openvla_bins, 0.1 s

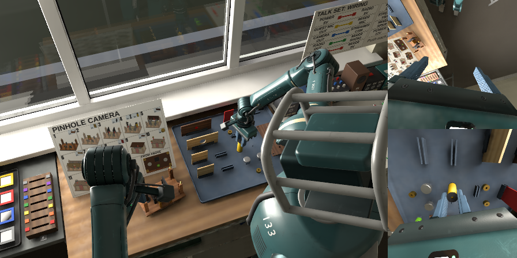R 194 50 1454, 1 63 78, -56 -64 52, 23. L -128 189 701, 2 63 77, -28 74 -60, 110. Base. Camera 1226, -2 -63 -77

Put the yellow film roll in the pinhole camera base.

123 126 121 128 128 128 0 128 128 128 128 128 128 255 128 128 128
